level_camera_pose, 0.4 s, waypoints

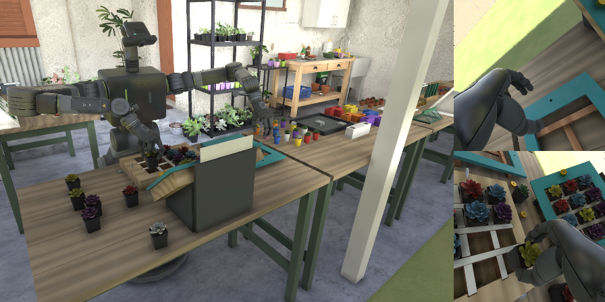R -293 513 1073, 0 100 0, 99 0 -13, 50, tips 16 14 124, 24 79 125, 6 79 125, -10 43 55, -22 42 51. L 169 464 1250, 0 100 0, -61 0 79, 57, tips 15 -11 124, 23 -83 125, 6 -82 125, -10 -40 66, -21 -39 60. Base. Camera 627, 1 41 91, 100 -3 0
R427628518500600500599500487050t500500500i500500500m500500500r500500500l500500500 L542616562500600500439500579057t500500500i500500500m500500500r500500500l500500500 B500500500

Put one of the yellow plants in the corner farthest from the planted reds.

R427638518501600500599499487036t499512499i499494500m500494499r500499501 Lr500500499
